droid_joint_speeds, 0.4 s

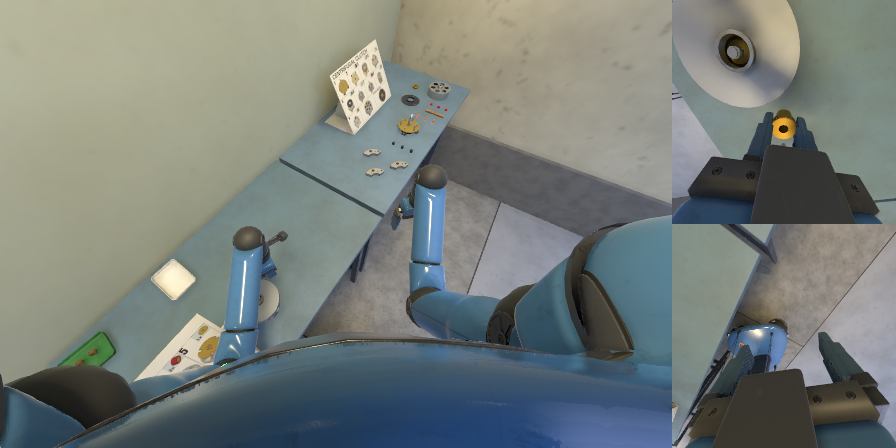R joints 15 11 104 0 -115 -15, 475 -324 179, 0 0 -100, 0 -100 0, 94. L joints -9 -2 104 0 -102 122, 423 164 94, 1 0 -100, 92 39 1, 31. Torso joints 845. Base. Camera 97 -11 895, 50 -8 -86, -17 -99 0

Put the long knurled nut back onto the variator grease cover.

[0.00, 0.00, 0.00, 0.00, 0.00, 0.00, 0.00, 0.18, -0.37, 0.65, 0.00, -0.29, 0.91, 0.78, 0.000, 0.000, 0.000, 0.000]
